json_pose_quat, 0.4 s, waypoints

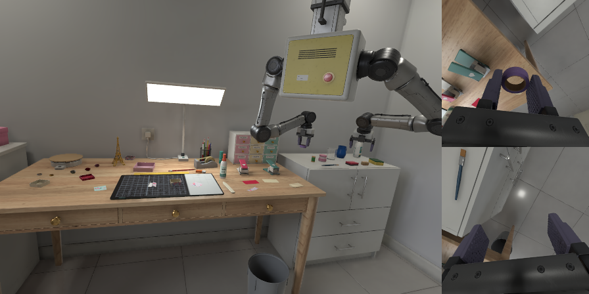R 415 -182 995, 38 0 -93, 0 -100 0, 94. L 304 120 969, 0 0 -100, 0 -100 0, 40. Base. Camera -1125 -334 1221, 77 60 -22, 63 -77 7
{"right": {"position": [0.415, -0.182, 0.995], "rotation": [0.000, -0.982, 0.000, -0.191], "gripper": 0.094}, "left": {"position": [0.304, 0.120, 0.969], "rotation": [0.002, -1.000, 0.000, 0.000], "gripper": 0.040}, "base": [0.000, 0.000, 0.000]}

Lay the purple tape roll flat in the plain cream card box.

{"right": {"position": [0.415, -0.181, 0.995]}, "left": {"rotation": [0.003, -1.000, 0.000, 0.000], "gripper": 0.036}, "base": [0.000, 0.000, 0.239]}
